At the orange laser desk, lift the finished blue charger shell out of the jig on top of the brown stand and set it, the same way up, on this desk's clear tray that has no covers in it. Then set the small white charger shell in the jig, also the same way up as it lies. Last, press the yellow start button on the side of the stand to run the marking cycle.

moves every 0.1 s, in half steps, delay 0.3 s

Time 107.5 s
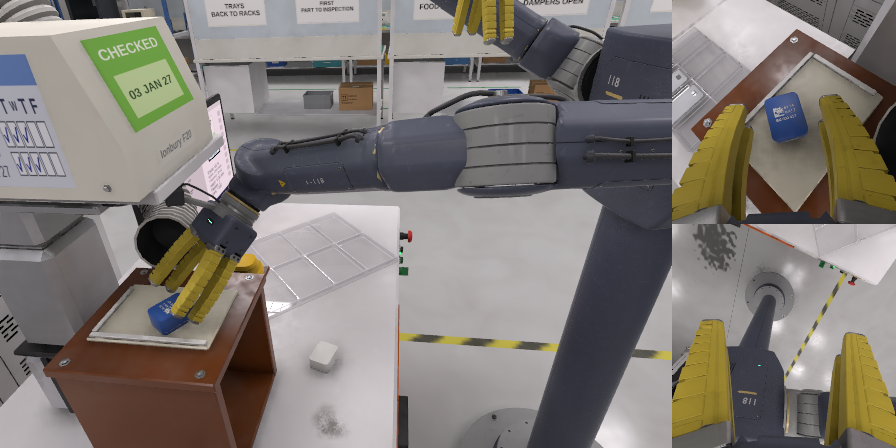C530 R565526455500600500487500599110e550494536 L435601370440564453439501579074e543541356

hold
L500500500500500500464
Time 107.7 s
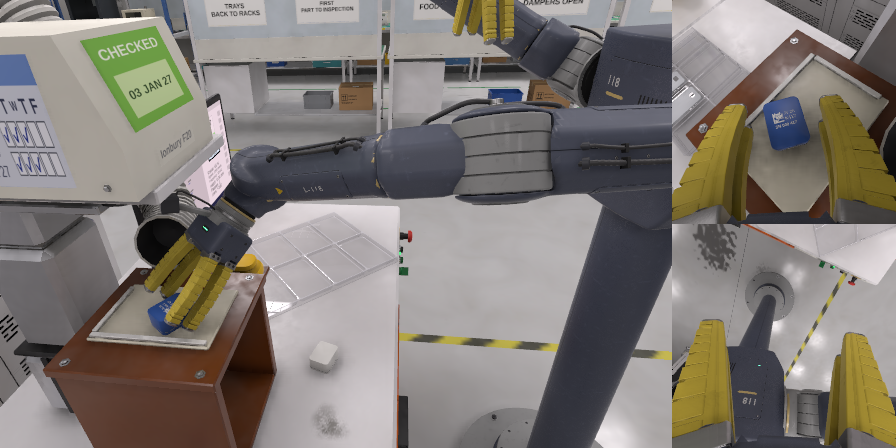C530 R565526455500600500487500599110e550494536 L433603369440564453439500579074e543544357

L500500500
hold
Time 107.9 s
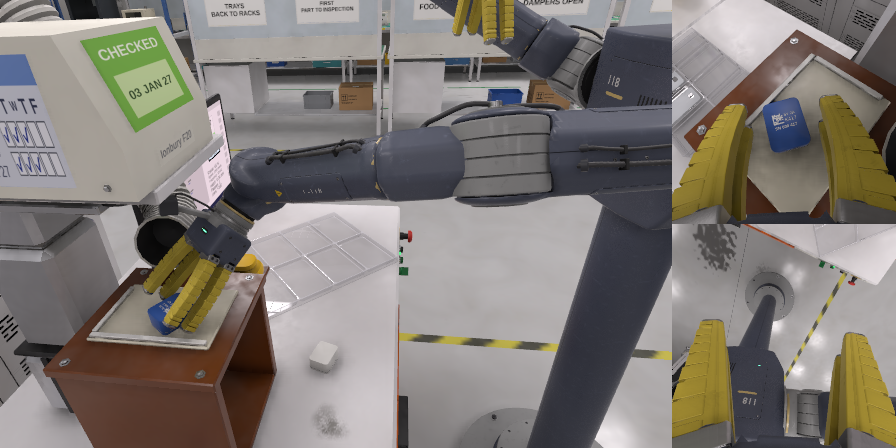C530 R565526455500600500487500599110e550494536 L433603368439564453439500579074e543544357

hold
hold
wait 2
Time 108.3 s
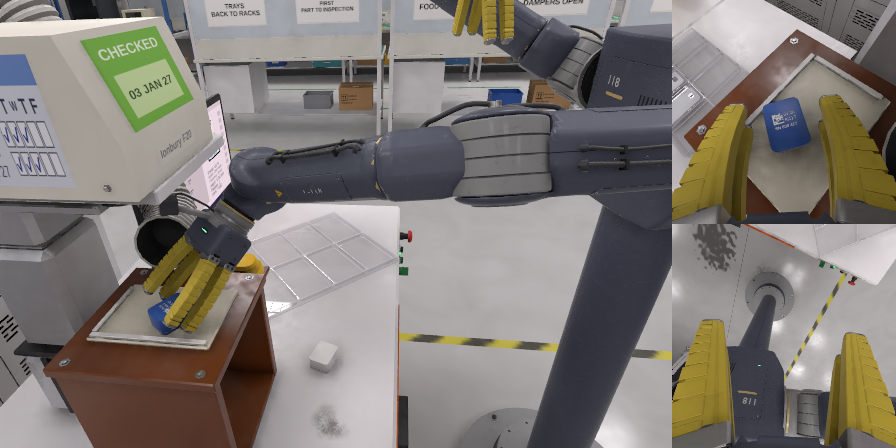C530 R565526455500600500487500599110e550494536 L433603368439564453439500579074e543544357

hold
L502498502
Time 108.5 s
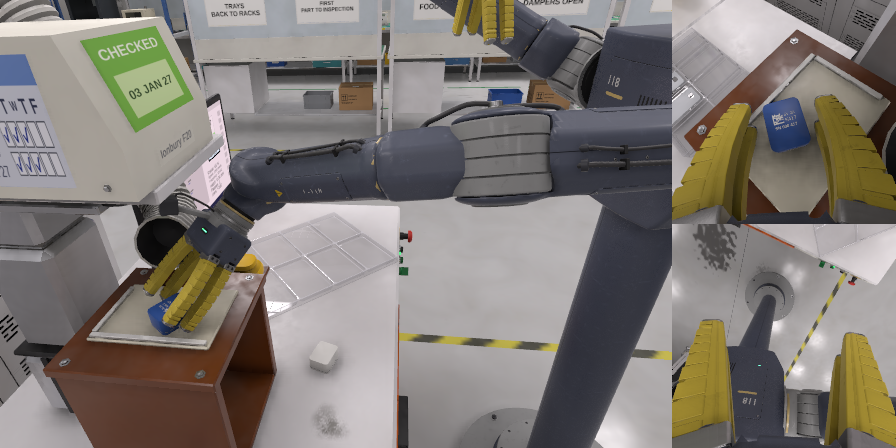C530 R565526455500600500487500599110e550494536 L433603368439564453439500579060e543544357

L505486505
L513472510
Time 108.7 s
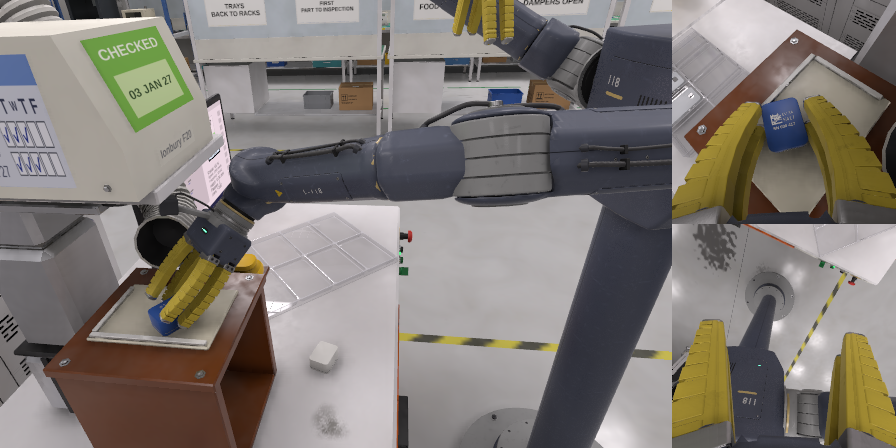C530 R565526455500600500487500599110e550494536 L433603368439564453439500579043e543544357

L527460522
L542458534
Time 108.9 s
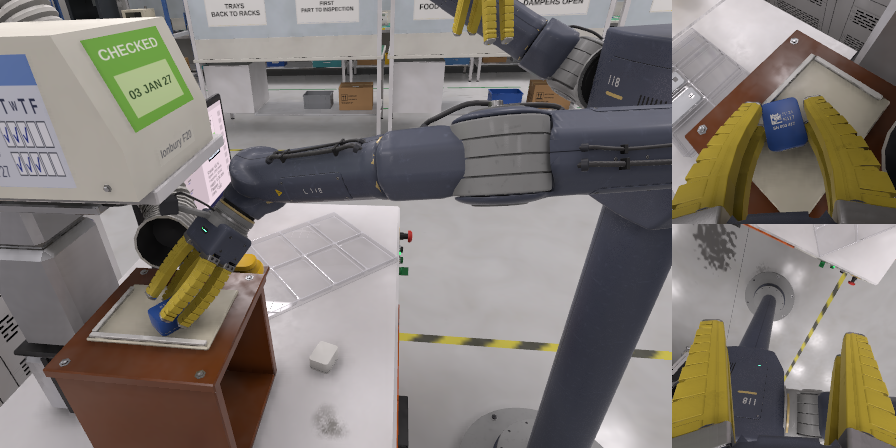C530 R565526455500600500487500599110e550494536 L433603368440564453439500579042e543544357

L540466534
L533480525
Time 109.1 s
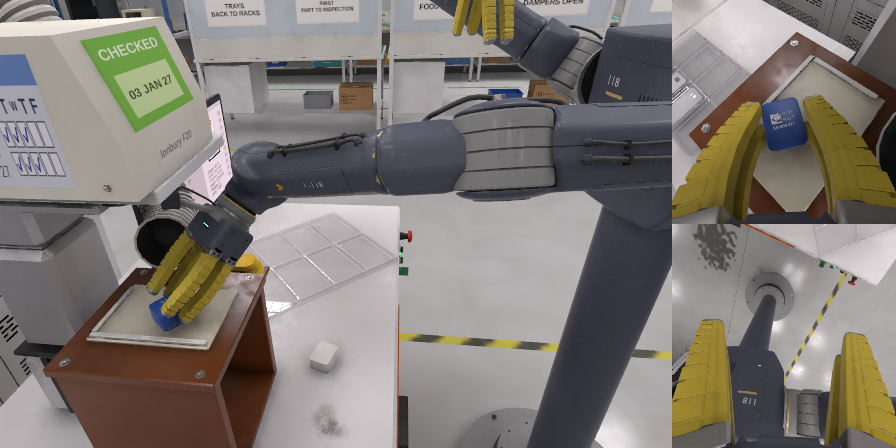C530 R565526455500600500487500599110e550494536 L434600369439564453439500579042e543541356

L519494513
hold
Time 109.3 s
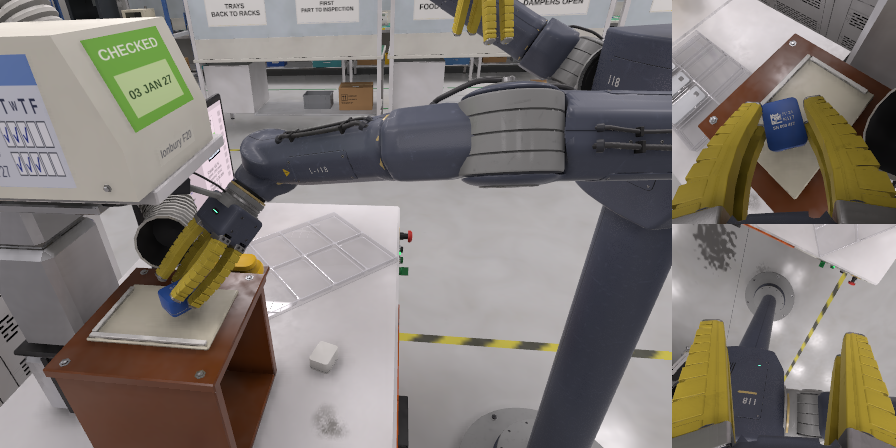C530 R565526455500600500487500599110e550494536 L438596373439564453439500579042e544536354

hold
hold
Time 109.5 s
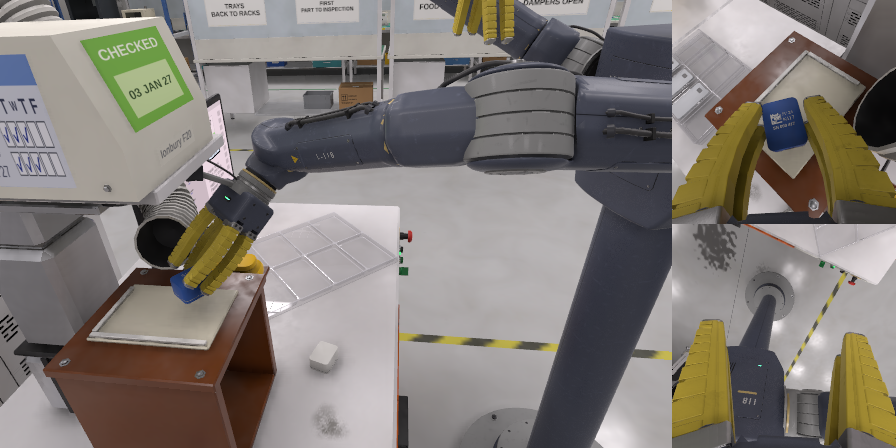C530 R565526455500600500487500599110e550494536 L441594375439564453439500579042e544533353

hold
L508498513500502500500
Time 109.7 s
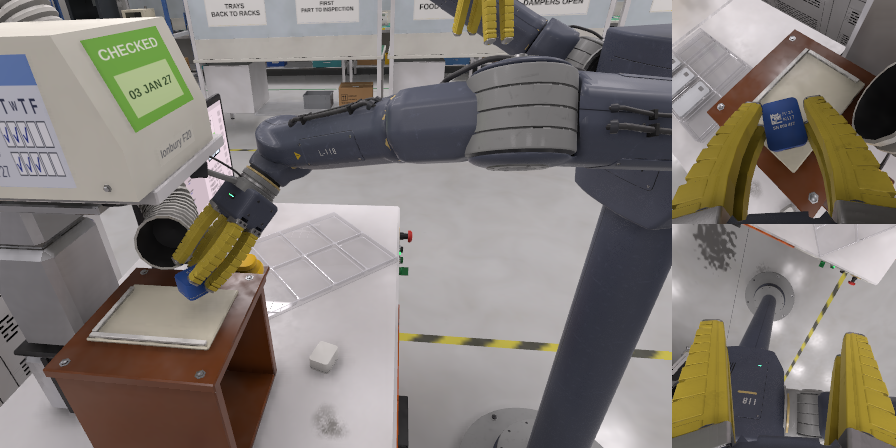C530 R565526455500600500487500599110e550494536 L443593376439564453439500579042e545532353

L518494531500504500500
L533490553500508500500e504484499
L545488569500512500500
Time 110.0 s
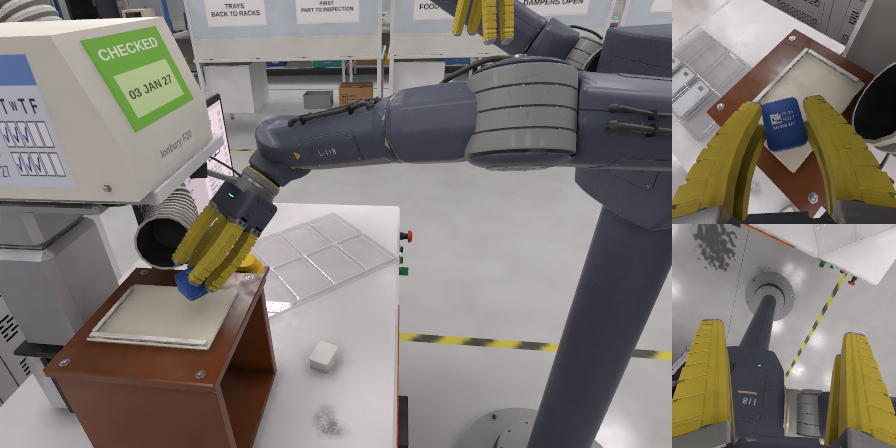C530 R565526455500600500487500599110e550494536 L443593376439564453439500579042e545532353

L554488582500514500500
L557492590500516498500
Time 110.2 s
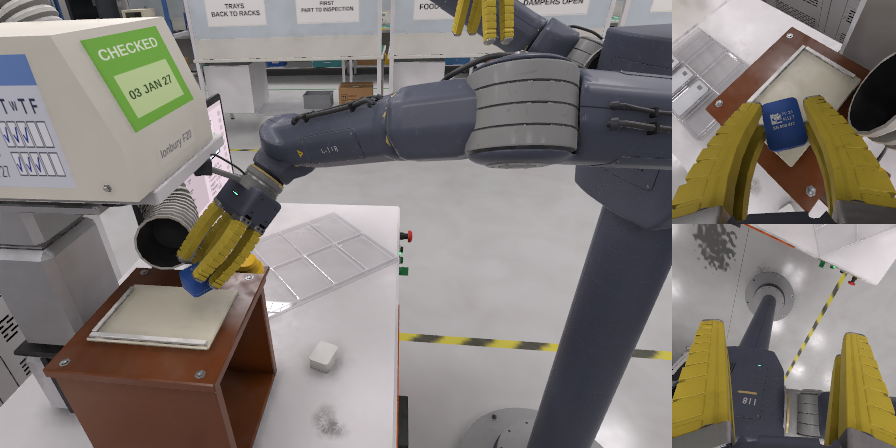C530 R565526455500600500487500599110e550494536 L445593379439564454440500580042e545531353

L552502594500516498500
L546512595500516498500
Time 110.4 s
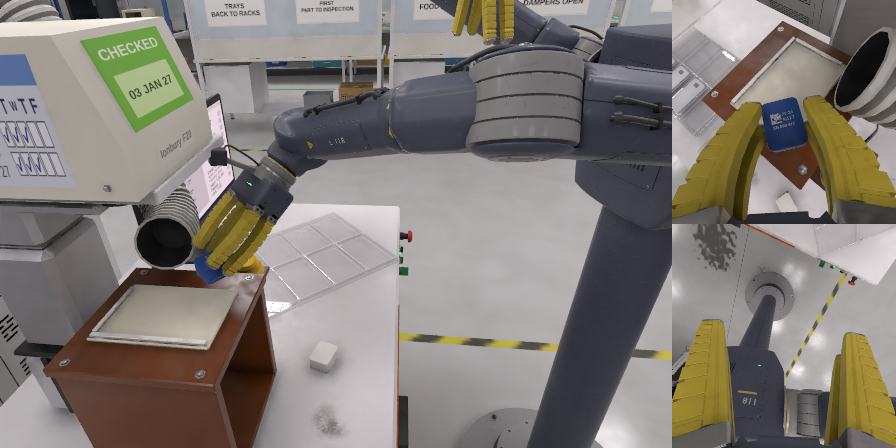C530 R565526455500600500487500599110e550494536 L449592386437564457443500582042e545529353

L540524598500518500500
L532536597500520500500e493502550
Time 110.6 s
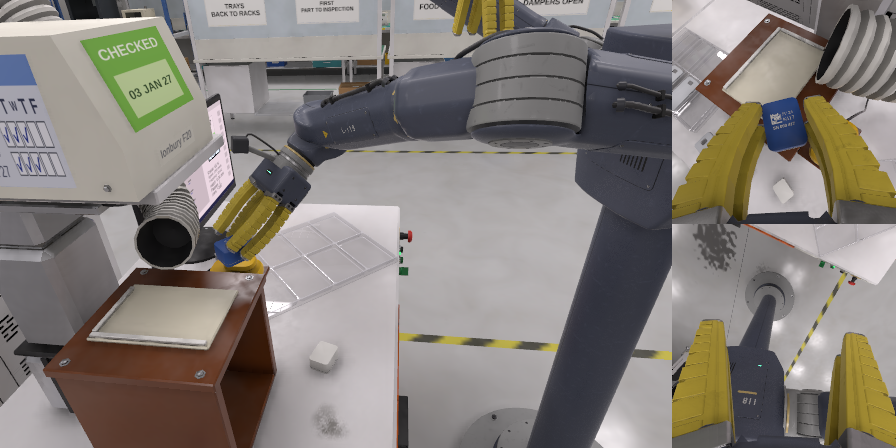C530 R565526455500600500487500599110e550494536 L455591395434564460448500586042e546525355

L522552592500520500500e491516553
L511562586502520500500
